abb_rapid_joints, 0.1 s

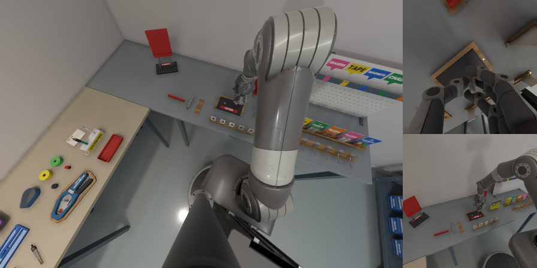R joints -42 37 -20 103 4 50 122, 552 238 110, 1 -1 -100, -53 -85 0, 9, tips 0 -13 174, 30 -2 171, 0 19 179, -30 -2 171. Torso joints 824. Base. Camera -12 186 817, 31 18 -93, 50 -87 0
MoveAbsJ [-41.6,36.7,-20.0,103.3,3.8,49.8,121.6], vmax, fine, tool0;
g_MoveTo 8.8;
Set_thumb [0.0,-12.6,174.2];
Set_index [30.3,-1.8,171.2];
Set_middle [0.0,19.5,179.4];
Set_ring [-30.3,-1.6,171.0];
Set_torso [824.2];
Set_base [0.0,0.0,0.0];

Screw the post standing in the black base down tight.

MoveAbsJ [-41.1,36.5,-20.0,103.5,3.9,50.0,121.3], vmax, fine, tool0;
g_MoveTo 0.0;
Set_thumb [0.0,6.3,164.2];
Set_index [30.3,-1.2,170.7];
Set_middle [0.0,-2.1,170.9];
Set_ring [-30.3,-1.0,170.6];
